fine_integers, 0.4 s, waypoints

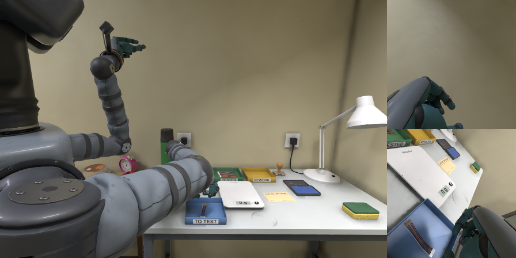R 530 42 78, -5 -7 -100, 79 -61 0, 16, tips 17 25 106, 17 69 108, 6 44 74, -10 40 66, -21 39 60. L 436 292 635, 97 7 21, 17 -86 -49, 14, tips 15 -26 124, 15 -67 126, 6 -44 74, -10 -40 66, -21 -39 60. Camera 54 -381 471, 69 70 -20, 71 -70 0
52986,4230,7814,27808,13629,-1186,1585,1750,2537,10611,1723,6890,10788,603,4354,7390,-966,3968,6600,-2100,3896,5995,43559,29216,63499,-16830,3851,-20547,1393,1488,-2620,12449,1520,-6662,12556,618,-4366,7434,-970,-4013,6616,-2149,-3905,5981

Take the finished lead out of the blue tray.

52927,4649,-139,27759,13866,-1277,1578,1758,2516,10619,1722,6902,10794,600,4390,7442,-969,3964,6592,-2074,3898,6011,43550,29226,63509,-16833,3851,-20546,1392,1471,-2575,12414,1494,-6692,12558,610,-4370,7465,-973,-4016,6622,-2135,-3904,5991
